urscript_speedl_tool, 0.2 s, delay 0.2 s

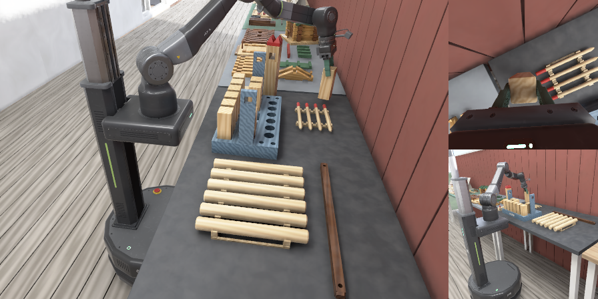R 464 480 1332, 23 96 -12, -48 0 -88, 50. Base. Camera 1454, 1 56 83, 100 -1 0

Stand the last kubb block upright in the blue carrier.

speedl(in_tool([-0.051, 0.231, -0.064, -0.14, 0.01, 0.59]), a=5)
rq_move(163)
set_base([0.000, 0.000, 0.00])
